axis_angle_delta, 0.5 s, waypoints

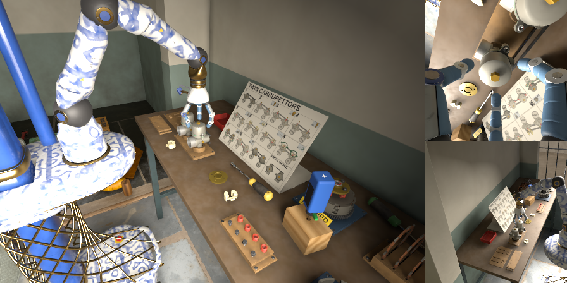R 484 -73 987, 0 -1 -100, 100 -2 0, 76, tips 0 -46 146, 40 22 147, -40 23 147. Base. Camera 97 -830 1410, 44 73 -52, 86 -51 2

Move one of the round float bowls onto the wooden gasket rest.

position: 0.0 0.0 -2.6; rotation: -0.06 -0.99 -0.12 0.1; gripper: 7.6; thumb: 0.0 0.0 0.0; index: 0.0 0.0 0.0; middle: 0.0 0.0 0.0
base: 0.0 0.0 0.0
